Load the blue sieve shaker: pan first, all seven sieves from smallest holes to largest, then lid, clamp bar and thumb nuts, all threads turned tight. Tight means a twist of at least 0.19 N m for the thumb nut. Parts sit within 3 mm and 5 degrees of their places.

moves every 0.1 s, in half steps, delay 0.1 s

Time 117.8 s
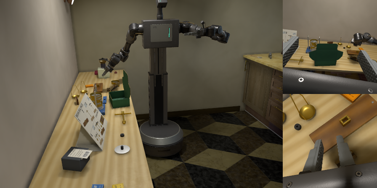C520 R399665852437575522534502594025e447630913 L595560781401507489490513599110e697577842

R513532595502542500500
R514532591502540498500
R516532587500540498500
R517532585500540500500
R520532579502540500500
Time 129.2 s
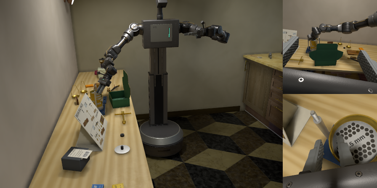C520 R408661710451575455433501574026e427605809 L595560781401507489490513599110e697577842

R521462571500498500500
R519480597498496502500e462538584
R514498609497496504500
R501520611499496504500
R489532608500496502500
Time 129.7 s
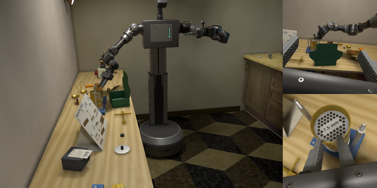C520 R412655731451573452431501572026e419611825 L595560781401507489490513599110e697578842

R474546599500496502500
R461556594
R450562584500498502500
R445564579500496502500
R444564573e462456553
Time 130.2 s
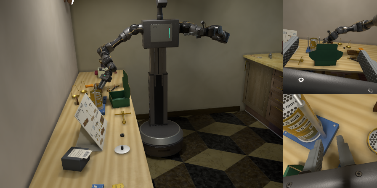C520 R403669755451572451429500571026e404604847 L595560781401507489490513599110e697577842

R442564569
R445562563498498502500
R451552552
R460542543500498502500
R469530532500498500500
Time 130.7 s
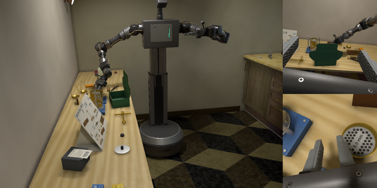C520 R389684771451571449428500569026e398597857 L595560781401507489490513599110e697578842

R483516518
hold
hold
hold
hold
R493514491
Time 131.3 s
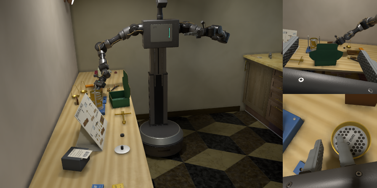C520 R386687775452571448427500569026e397596859 L595560781401507489490513599110e697577842

R486528484
R485542480
R485548480500500502500
R489550488
R497544495
